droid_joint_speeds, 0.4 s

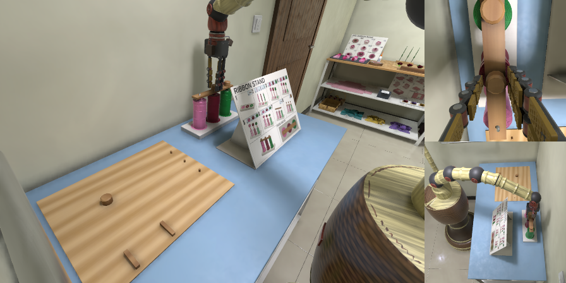R joints 24 52 12 46 0 70 -108, 765 -327 977, -1 0 -100, -99 11 1, 38. Torso joints 240. Base. Camera 288 416 1262, 44 -70 -55, -83 -56 5

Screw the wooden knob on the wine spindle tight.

[0.00, -0.02, 0.01, 0.02, 0.00, -0.02, -2.14, 0.84, 0.000, 0.000, 0.000, 0.000]
